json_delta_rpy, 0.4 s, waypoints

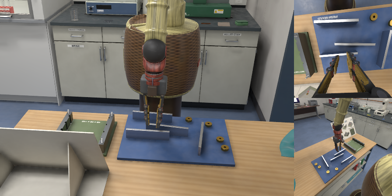R 121 -561 100, -1 0 -100, 99 16 -1, 28. Base. Camera 407 -1542 749, -27 84 -48, 95 30 0

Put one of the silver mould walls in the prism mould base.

{"arm": {"position": {"x": 163.1, "y": 34.4, "z": -3.6}, "rotation": {"roll": -0.1, "pitch": -0.4, "yaw": -2.9}}, "base": {"forward": 0.0, "left": -0.1, "turn_left": 0.0}}
